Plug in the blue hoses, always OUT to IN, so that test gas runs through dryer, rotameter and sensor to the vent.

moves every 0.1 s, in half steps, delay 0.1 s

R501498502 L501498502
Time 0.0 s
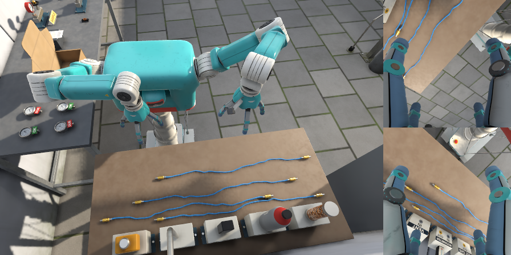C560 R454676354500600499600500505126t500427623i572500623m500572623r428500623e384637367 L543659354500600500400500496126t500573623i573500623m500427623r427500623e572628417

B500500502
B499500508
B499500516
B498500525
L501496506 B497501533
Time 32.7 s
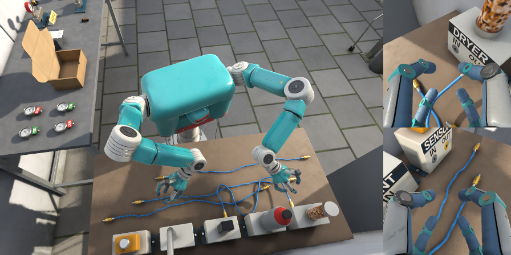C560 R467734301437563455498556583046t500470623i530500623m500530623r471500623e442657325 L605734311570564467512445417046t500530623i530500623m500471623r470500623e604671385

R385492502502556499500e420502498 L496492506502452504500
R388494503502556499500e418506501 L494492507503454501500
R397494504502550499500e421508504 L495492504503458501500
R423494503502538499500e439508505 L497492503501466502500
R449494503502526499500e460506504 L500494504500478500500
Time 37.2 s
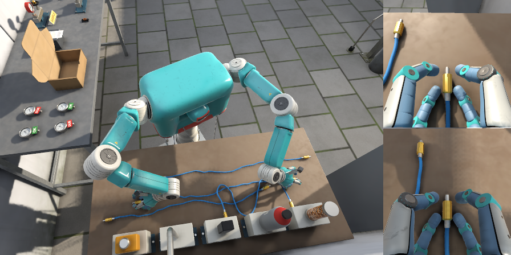C560 R440754299425566489536554576033t500475623i524500623m500522622r478500622e427672314 L619755325575566510555447436034t500525623i524500623m500478622r478500623e598690383

Rt500505500i496500500m500500502r500500502 Lt500496500i496500500m500501501r501500501
R498498501i495500500m500497501r503500501 L500498500t500495500i495500500m500503501r503500501
R498496501t500506500i495500500 L500496500t500495500i495500500m500504500r504500500
Rt500506500i495500500m500495500r505500500 L499496503t500495500i495500500m500504500r505500500
R499498503t500505500i495500500m500495500r505500500 L499498503t500495500i495500500m500505500r506500500
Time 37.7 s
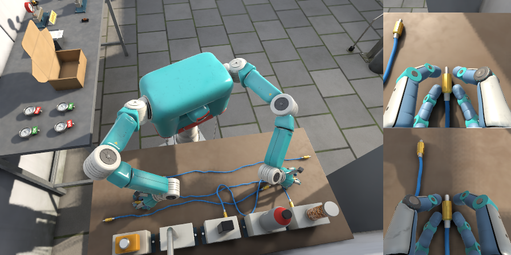C560 R440754299426566489536553577024t500482623i519500623m500519623r481500623e426672314 L619755325575566510555447436025t500519623i520500623m500481623r481500623e599690384

Rt500506500i495500500m500497500r503500500 Lt500495500i495500500
R501500502t500506500i495500500m500500499r500500499 L499500503t500495500i495500500m500499500r500500499
Rt500506500i495500500m500500499r500500499 L501500502t500495500i494500500m500499500r499500499
R499500503t500506500i494500500 L501500502t500495500i494500500
R498500501t500506500i494500500 Lt500495500i494500500
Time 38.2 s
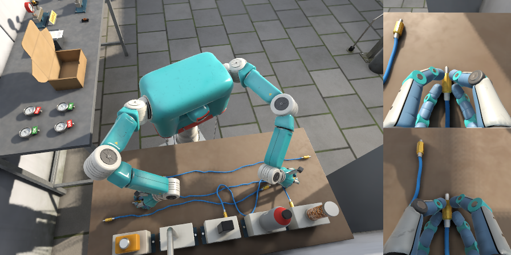C560 R441754299425566489536553577015t500490624i513500624m500518623r482500623e427672314 L619755325575566510555447436017t500511623i512500624m500481623r482500623e599690383

Rt500506500i494500500 L498502501t500495500i494500500
R498500501t500505499i494500499 Lt500495500i494500499
Rt500501499i493500499 Lt500495500i494500499m500499500
Rt500505497i493500496m500495498r505500498 Lt500494499i492500501
Rt500511493i484500490m500486493r514500493 Lt500493499i492500501
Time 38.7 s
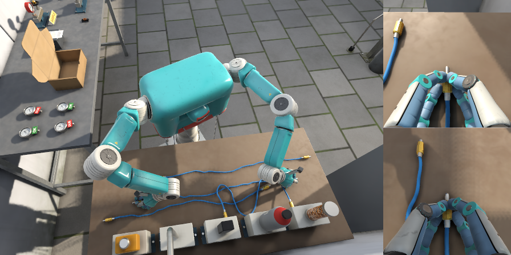C560 R440754299426566489536553577011t500494624i508500624m500518623r482500623e427672314 L619756325575566510555447436011t500506625i508500625m500482623r482500623e598690383

Rt500517489i477500483m500478488r522500488 Lt500498498i490500499
Rt500518488i476500482m500477486r523500487 Lt500491494i485500491m500509496r509500496
Rt500517489i477500483r521500488 Lt500490494i484500491m500510496r510500496
Li485500492
Li484500492m500509497r510500496
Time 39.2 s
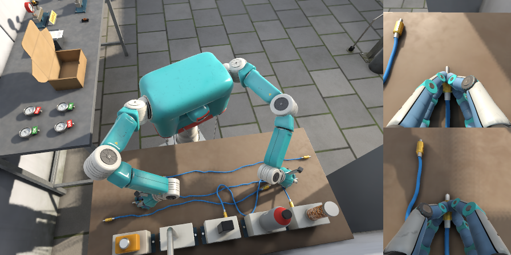C560 R440754299425566489536553577007t500496622i506500623m500516622r485500622e427672314 L619755325575566510555447436008t500505624i506500627m500484622r483500623e598690383

Rm500478487 Lt500490495i482500491m500510496r511500496
Lt500489494i480500489m500511495r512500494
Lt500488493i479500488m500513494r514500494
Lt500487493i478500487m500514494r515500493
Lt500487492i476500486m500515493r516500492
Lt500486492i475500485m500516492r517500491
R501498502 L501498502t500485491i474500484m500517491r518500491
